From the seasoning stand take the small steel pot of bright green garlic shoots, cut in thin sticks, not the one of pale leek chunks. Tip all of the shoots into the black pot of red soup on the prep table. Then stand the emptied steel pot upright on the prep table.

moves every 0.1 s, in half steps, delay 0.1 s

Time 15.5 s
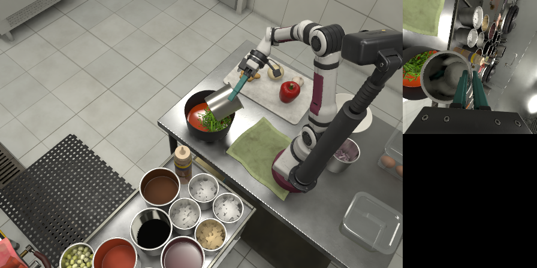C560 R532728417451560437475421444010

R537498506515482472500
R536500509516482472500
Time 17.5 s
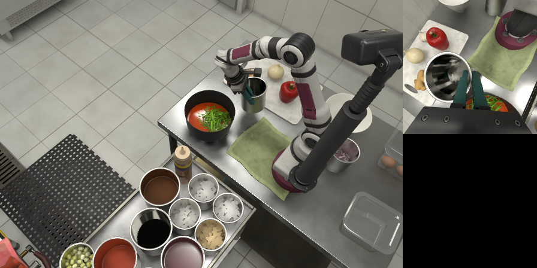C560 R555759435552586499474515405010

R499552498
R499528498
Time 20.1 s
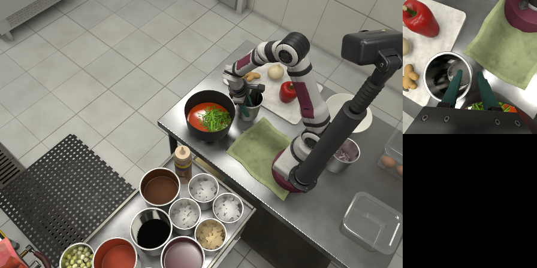C560 R554771435537593504471516406036

R500484500
R497464499
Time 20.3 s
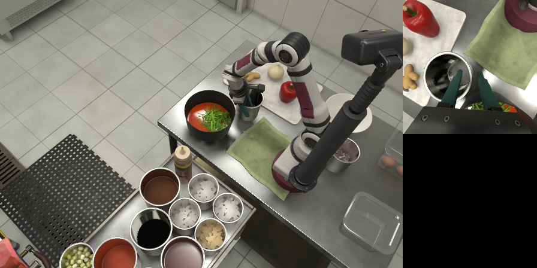C560 R554770435537593504471516406036

R487438499
R478418498500500500532
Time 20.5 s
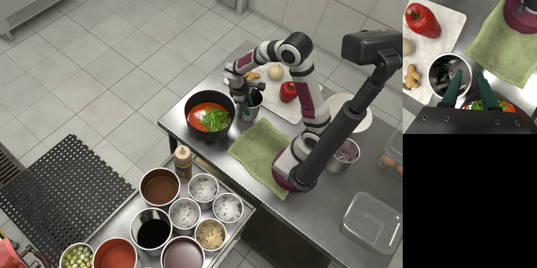C560 R553765435537593505471516406036

R466410497
R456414494499500498540
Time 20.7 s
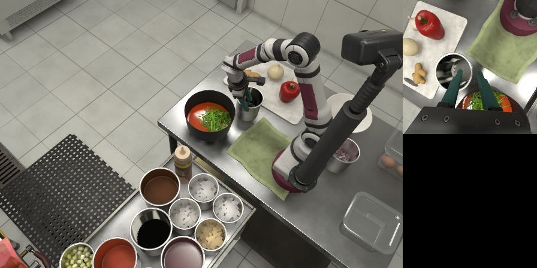C560 R550756435536593505471516406036

R459432495499500498540
R471454497497500499527
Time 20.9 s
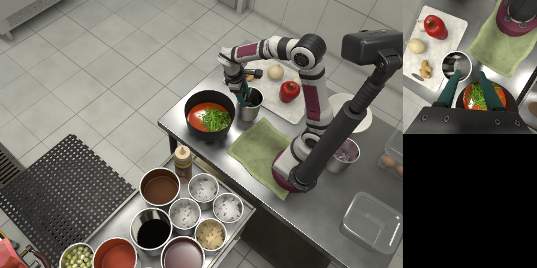C560 R545746434537593505471516406060

R484476498
R495494498500500500500
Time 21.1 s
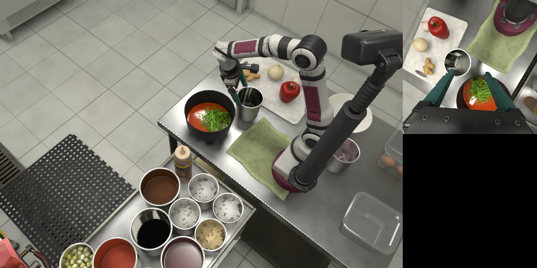C560 R543742434537593504471516406080

R500500500
hold
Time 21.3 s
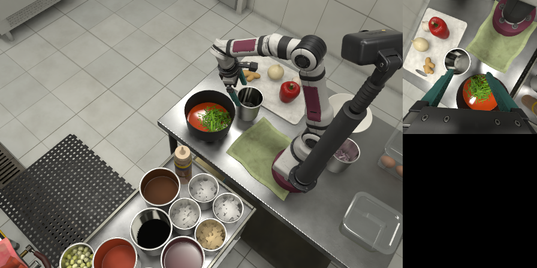C560 R543742434537593504471516406080

hold
hold
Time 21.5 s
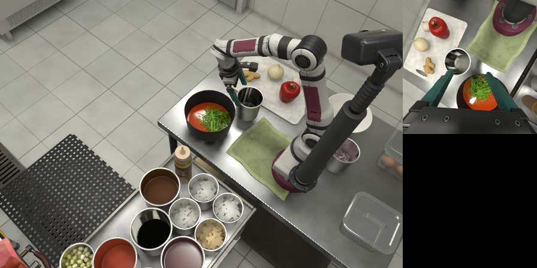C560 R543742434537593504471516406080

hold
hold
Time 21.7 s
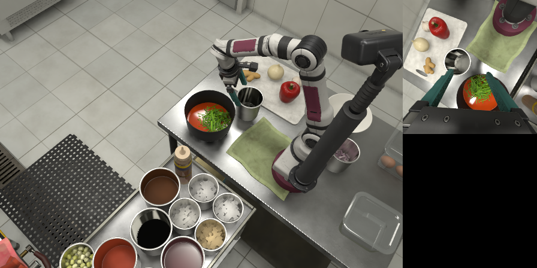C560 R543742434537593504471516406080

hold
hold
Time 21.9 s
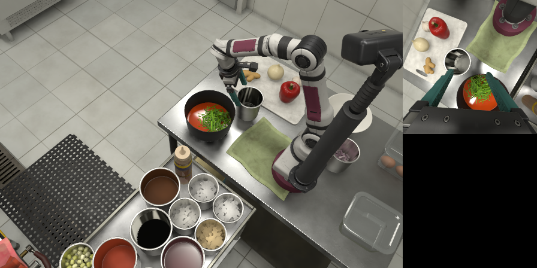C560 R543742434537593504471516406080

hold
hold
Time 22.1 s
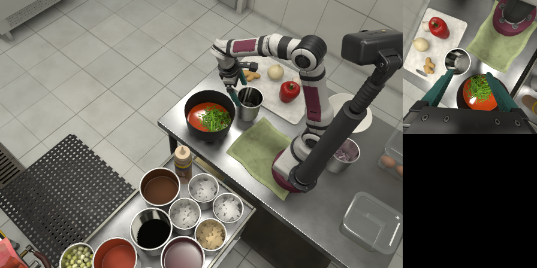C560 R543742434537593504471516406080

hold
hold
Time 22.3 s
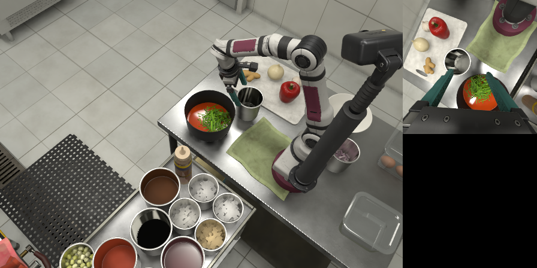C560 R543742434537593504471516406080

hold
hold
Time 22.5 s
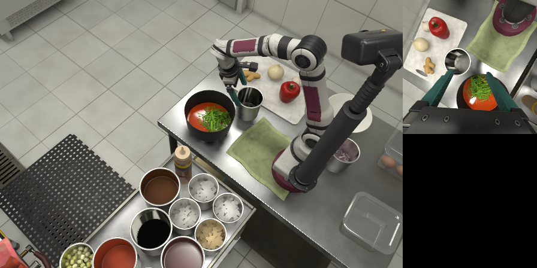C560 R543742434537593504471516406080

hold
hold
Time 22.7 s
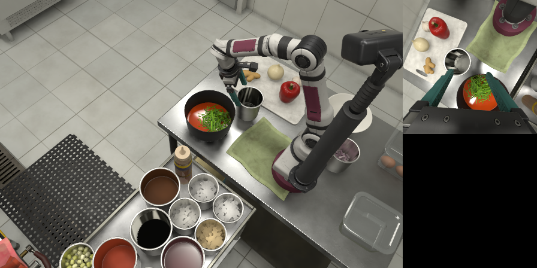C560 R543742434537593504471516406080

done
